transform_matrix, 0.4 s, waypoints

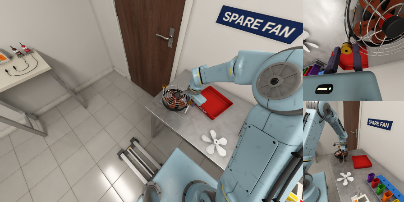R 412 314 130, 0 1 -100, 28 96 0, 32. Camera -7 233 661, 42 38 -83, 67 -74 0
matrix: -0.961 0.275 -0.001 0.412 0.275 0.961 0.005 0.314 0.003 0.005 -1.000 0.130; gripper: 0.032

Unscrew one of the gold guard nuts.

matrix: -0.351 0.937 0.000 0.422 0.936 0.350 0.012 0.305 0.011 0.004 -1.000 0.130
